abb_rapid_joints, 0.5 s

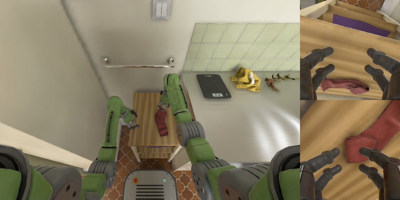R joints -9 14 47 40 138 129 4, 572 -106 145, -6 6 -100, -75 65 8, 34, tips 18 -25 147, 18 25 146, -18 25 147, -18 -25 147. L joints -2 -13 38 85 66 -131 -110, 464 108 124, 7 -30 -95, 97 24 0, 60, tips 18 38 147, 18 -38 146, -18 -38 147, -18 38 147. Torso joints 629. Base. Head 0 53. Camera 107 1 846, 60 0 -80, 0 -100 0
T_ROB_R: MoveAbsJ [-8.6,13.8,46.7,39.6,137.7,129.0,4.1], vmax, fine, tool0;
T_ROB_R: g_MoveTo 33.6;
T_ROB_R: Set_thumb [18.4,-24.9,146.6];
T_ROB_R: Set_index [18.4,24.6,146.5];
T_ROB_R: Set_middle [-18.4,25.0,146.7];
T_ROB_R: Set_ring [-18.4,-24.7,146.6];
T_ROB_L: MoveAbsJ [-2.4,-13.2,38.3,85.1,65.6,-131.5,-110.4], vmax, fine, tool0;
T_ROB_L: g_MoveTo 59.7;
T_ROB_L: Set_thumb [18.2,37.8,146.7];
T_ROB_L: Set_index [18.4,-37.9,146.5];
T_ROB_L: Set_middle [-18.4,-37.9,146.5];
T_ROB_L: Set_ring [-18.4,37.7,146.8];
Set_torso [629.1];
Set_base [0.0,0.0,0.0];
Set_head [0.0,52.8];

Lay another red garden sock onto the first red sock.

T_ROB_R: MoveAbsJ [-5.6,23.8,35.3,32.2,146.1,125.5,3.6], vmax, fine, tool0;
T_ROB_R: g_MoveTo 31.6;
T_ROB_R: Set_thumb [18.4,-23.9,146.6];
T_ROB_R: Set_index [18.4,24.4,146.9];
T_ROB_R: Set_middle [-18.4,24.0,146.7];
T_ROB_R: Set_ring [-18.4,-24.5,147.2];
T_ROB_L: g_MoveTo 59.6;
T_ROB_L: Set_thumb [18.2,38.0,146.8];
T_ROB_L: Set_index [18.4,-37.7,147.1];
T_ROB_L: Set_middle [-18.4,-38.0,146.9];
T_ROB_L: Set_ring [-18.4,38.0,146.8];
